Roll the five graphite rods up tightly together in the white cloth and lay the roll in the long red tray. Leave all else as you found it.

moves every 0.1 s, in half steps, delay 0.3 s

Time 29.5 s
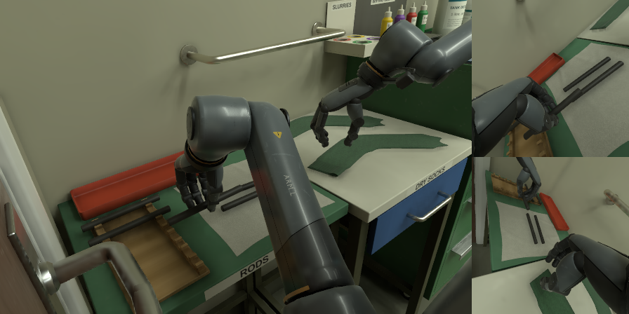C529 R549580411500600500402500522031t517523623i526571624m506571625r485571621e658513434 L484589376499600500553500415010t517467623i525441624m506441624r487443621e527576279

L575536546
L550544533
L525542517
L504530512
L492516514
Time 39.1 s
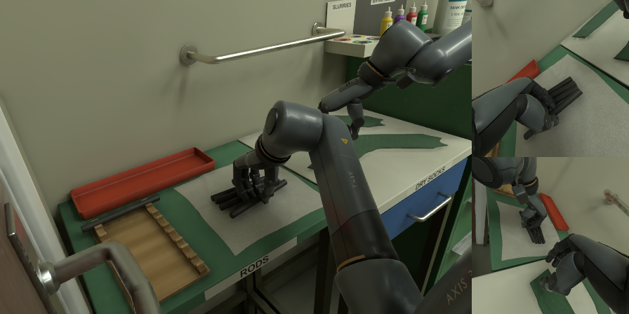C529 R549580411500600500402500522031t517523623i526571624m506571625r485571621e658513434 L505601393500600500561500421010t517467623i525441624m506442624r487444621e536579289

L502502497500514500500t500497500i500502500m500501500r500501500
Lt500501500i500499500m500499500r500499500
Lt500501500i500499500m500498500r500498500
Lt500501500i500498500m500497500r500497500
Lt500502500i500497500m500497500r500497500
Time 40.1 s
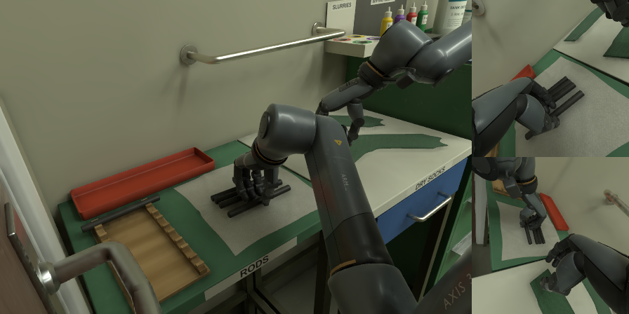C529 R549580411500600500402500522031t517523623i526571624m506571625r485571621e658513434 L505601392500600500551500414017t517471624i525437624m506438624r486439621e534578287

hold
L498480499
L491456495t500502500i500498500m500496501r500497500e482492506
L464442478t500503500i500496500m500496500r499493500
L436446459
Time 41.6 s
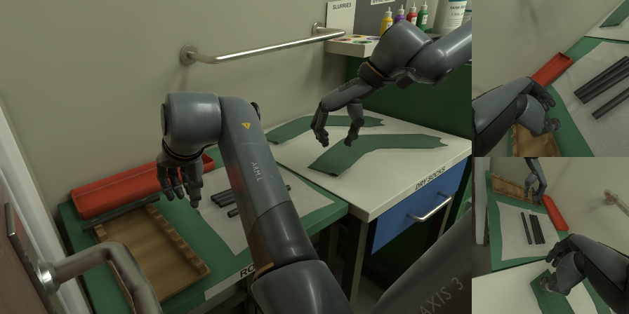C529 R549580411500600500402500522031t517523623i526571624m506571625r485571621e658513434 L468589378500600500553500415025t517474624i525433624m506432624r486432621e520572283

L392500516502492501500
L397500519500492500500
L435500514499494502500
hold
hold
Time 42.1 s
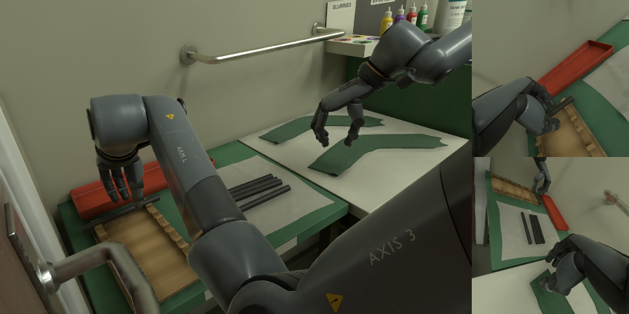C529 R549580411500600500402500522031t517523623i526571624m506571625r485571621e658513434 L437589381501600500560499420025t517474624i525433624m506432624r486432621e506561295

hold
hold
hold
hold
L501500503
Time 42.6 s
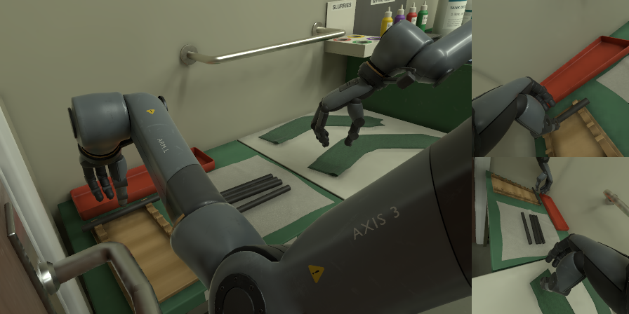C529 R549580411500600500402500522031t517523623i526571624m506571625r485571621e658513434 L435589382500600500561500421025t517474624i525433624m506432624r486432621e505560296

hold
hold
hold
L501522498
L502544497
L502544497
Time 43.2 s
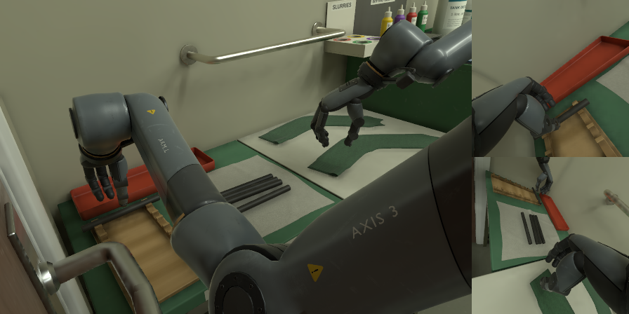C529 R549580411500600500402500522031t517523623i526571624m506571625r485571621e658513434 L435589382500600500561500421025t517474624i525433624m506432624r486432621e505560296

L500528500
L500514500
hold
hold
Lt500497500i500502500m500502500r500503500
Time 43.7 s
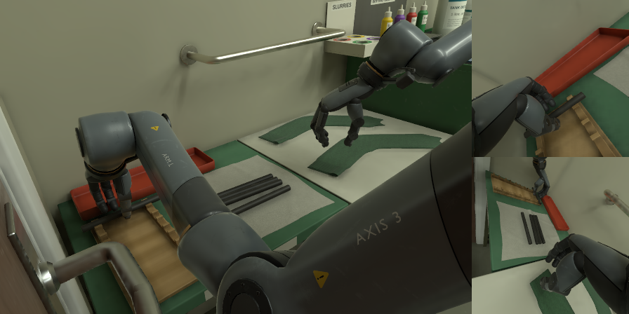C529 R549580411500600500402500522031t517523623i526571624m506571625r485571621e658513434 L435597382500600500561500421025t517474624i525433624m506432624r486432621e507562296

Lt500495500i500504500m500507500r500505500
Lt500495500m500504500r500505500
Lt500495500i500504500m500504500r500505500
Lt500496500i500504500m500504500r500505500
Lt500499500i500504500
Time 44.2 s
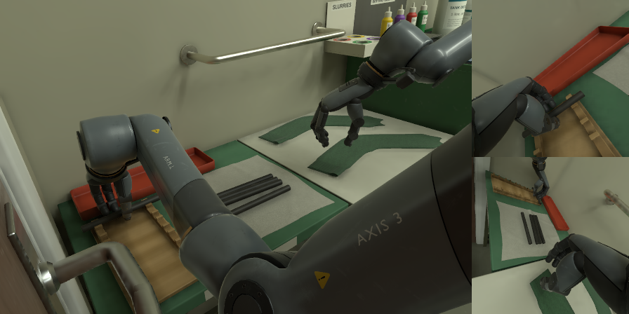C529 R549580411500600500402500522031t517523623i526571624m506571625r485571621e658513434 L435598382500600500561500421019t517471624i525436624m506436624r486436621e507562296

Lt500498499i500500499m500499500r500503500
Lt500493498i500502499m500499500
Lt501487496i500504498m500501499r500502499
Lr500503499
L500498500t501488497i500506499m500503499
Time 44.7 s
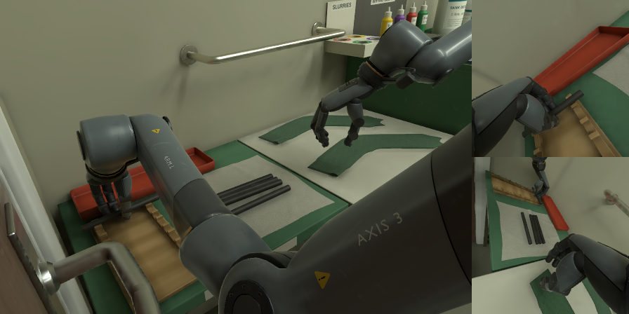C529 R549580411500600500402500522031t517523623i526571624m506571625r485571621e658513434 L435598382500600500561500421013t517468624i525439624m506439624r486441621e507562296

L500484500t501489497
L500470500
L500462500
L500464500i499507497r500503499
L500476500
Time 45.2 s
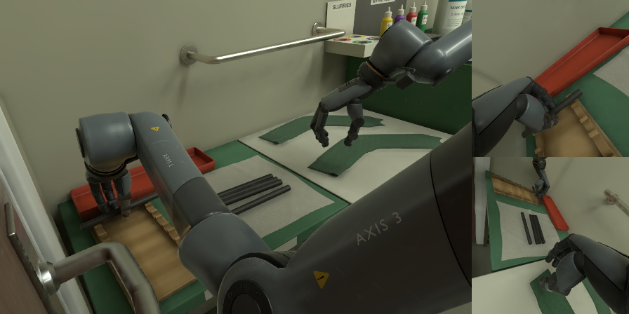C529 R549580411500600500402500522031t517523623i526571624m506571625r485571621e658513434 L435596382500600500561500421010t517465623i525439625m506439624r486441621e507562296

hold
hold
hold
hold
L500498500
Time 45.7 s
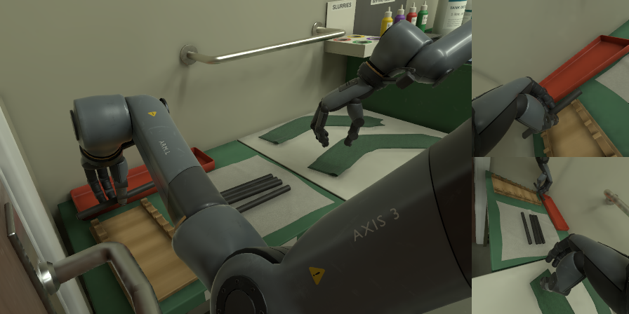C529 R549580411500600500402500522031t517523623i526571624m506571625r485571621e658513434 L435590382500600500561500421010t517466623i525440624m506440624r486442621e505561296

hold
hold
L501498498
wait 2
L543500479
L585500461500498500500
L603498458
L603496467500498500500
L602500476
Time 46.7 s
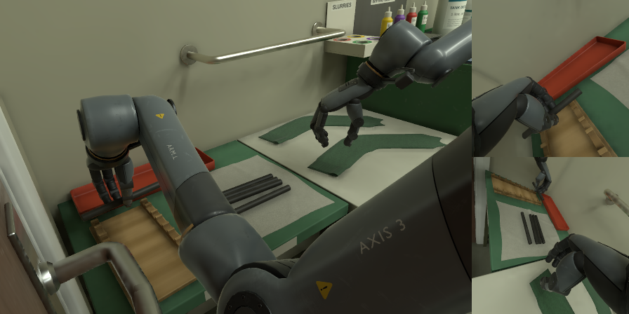C529 R548580412500600500402500522031t517523623i526571624m506571625r485571621e658513434 L441590379500600500561500421010t517466623i525440624m506440624r486442621e507562293

L601500484
L599498492499498497500
L596498496
L593500505
L590500510500500500500
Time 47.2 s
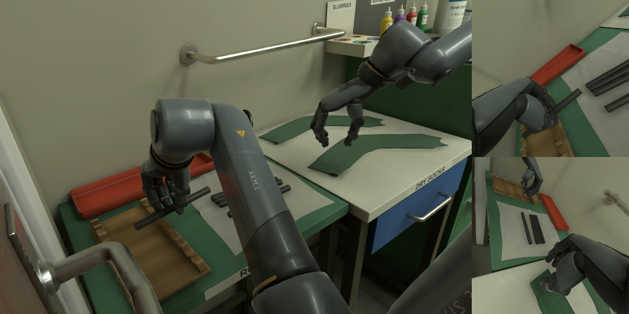C529 R549580411500600500402500522031t517523623i526571624m506571625r485571621e658513434 L468589372499600500562500422010t517466623i525440624m506440624r486442621e521572280

L586500517
L584502523
L587512537
L589524545
L573538542
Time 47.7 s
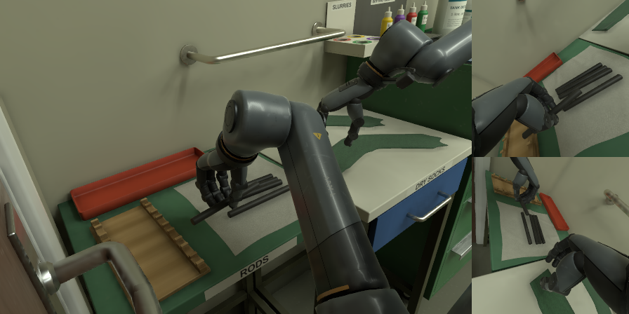C529 R549580411500600500402500522031t517523623i526571624m506571625r485571621e658513434 L494589376500600500563500422010t517466623i525440624m506440624r486442621e533577278

L548548532
L520540521
L501526514
L491512515
L486504519
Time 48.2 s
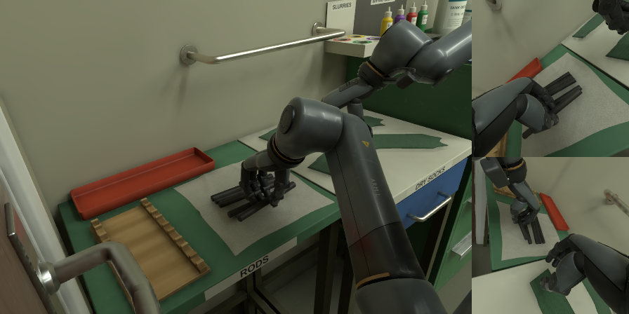C529 R549580411500600500402500522031t517523623i526571624m506571625r485571621e658513434 L510599385500600500563500422010t517466623i525440624m506440624r486442621e539580282

L486502519
L488502516
L492500509500504500500
L499502502500510500500
L501502498500518500500
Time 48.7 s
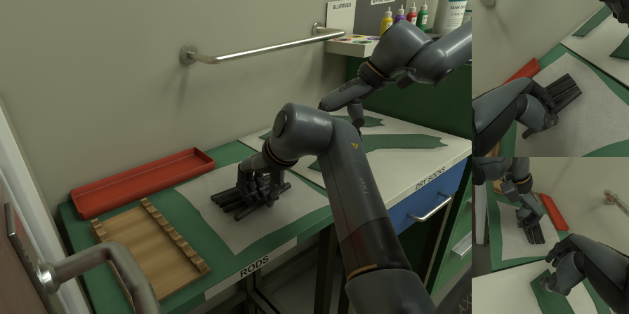C529 R549580411500600500402500522031t517523623i526571624m506571625r485571621e658513434 L507601389500600500563500422010t517466623i525440624m506440624r486442621e538579286

L502502497500524500500t500492498i500505499m500501500r500502499
L502502497500518500500t500497499i500502500m500501500r500501500
Lt500501500i500499500m500499500r500499500
Lt500501500r500498500
Lt500501500i500498500m500497500r500497500
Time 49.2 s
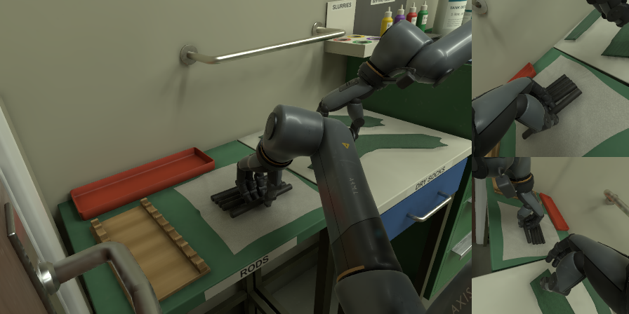C529 R549580411500600500402500522031t517523623i526571624m506571625r485571621e658513434 L507601390500600500551500414010t517466623i525439624m506440624r486442621e534578284

Lt500502500i500497500m500497500r500497500
Li500498500m500497500
Li500501500m500497500
Li500501500
hold
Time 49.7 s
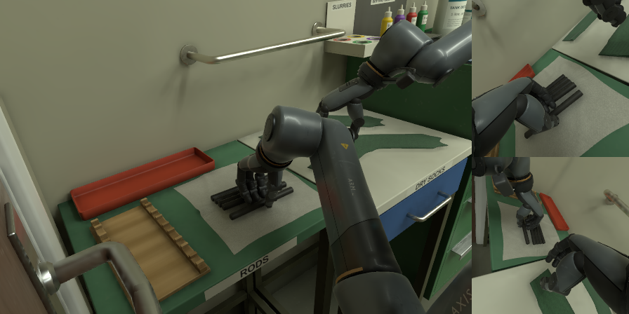C529 R549580411500600500402500522031t517523623i526571624m506571625r485571621e658513434 L507601390500600500550500414015t517469624i525436624m506438624r486439621e534578284

hold
hold
R499500486500486500500 L500482500m500499501
R497502470500470500500 L498464499t500502500i500498500m500497501r500498500
R496504465502466501500 L497464498500496500500t500508500i501493500m500493501r499490500
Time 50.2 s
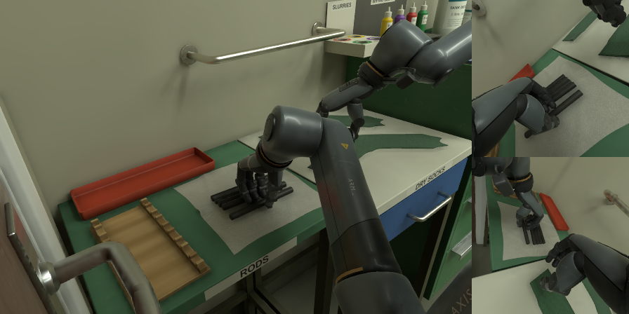C529 R549580411500600500402500522031t517523623i526571624m506571625r485571621e658513434 L507601390500600500551500414017t517469624i525437624m506436623r486438621e534578284

R495504466502466501500 L496476495500490500500m500494500r499491500
R493504470500470500500 L495484492500484500500i500495500
R492508471500472500500 L493486489500478500500
R490510470500476500500 L491490485500472500500i500499500e508504502
R489510472500478500500 L490492482500468500500
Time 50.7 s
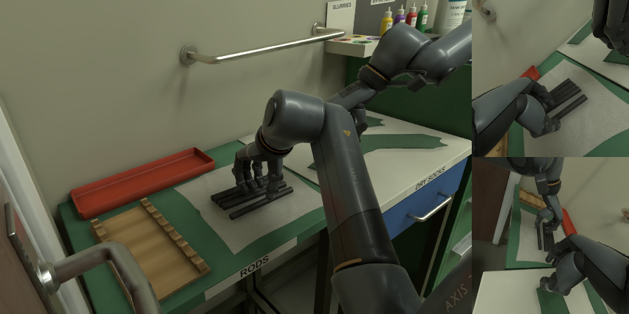C529 R548581403499600501400500493031t517523623i526571624m506571625r485571621e655512435 L507594389500600500556500417031t517477624i526431624m506429624r485429621e534578286

R488510474500482500500 L489492479500466500500
R486510477502486501500 L489492479500466500500
R486512477500490500500 L487496478497464501500
R486512477500494500500 L489498477497464501500e501500503
R484514481 L490500478500466500500e488496497
